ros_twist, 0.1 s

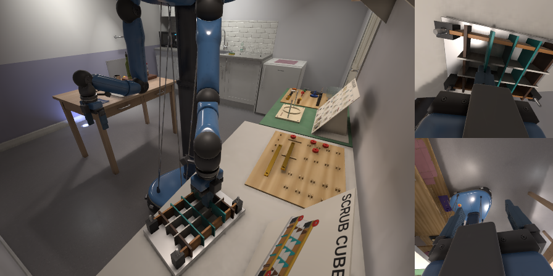R 396 -237 953, 0 0 -100, 0 -100 0, 94. L 530 432 889, 0 0 -100, 94 -35 0, 3. Base. Camera 916 615 1400, -77 -37 -53, -44 90 1

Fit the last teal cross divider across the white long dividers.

right_twist: {linear: {x: 0.000, y: 0.000, z: 0.000}, angular: {x: 0.00, y: 0.00, z: 0.00}}
right_gripper: {position: 0.094}
left_twist: {linear: {x: 0.002, y: 0.001, z: -0.023}, angular: {x: 0.00, y: 0.00, z: 0.00}}
left_gripper: {position: 0.000}
cmd_vel: {linear: {x: 0.000, y: 0.000}, angular: {z: 0.00}}
